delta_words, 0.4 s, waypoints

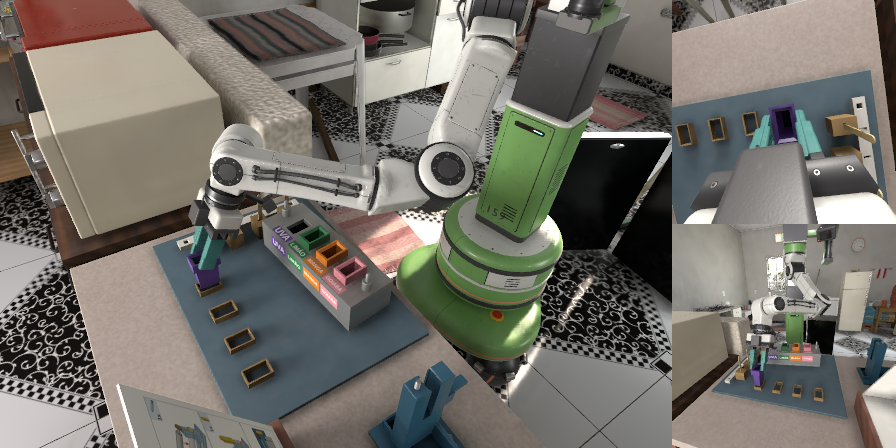R -231 624 611, -36 90 -23, -53 0 85, 33. Base. Camera 724, 2 66 75, 100 -3 0

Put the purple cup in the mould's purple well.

R right 113 up 70 away 74 ccw 4 close 4 B500500500
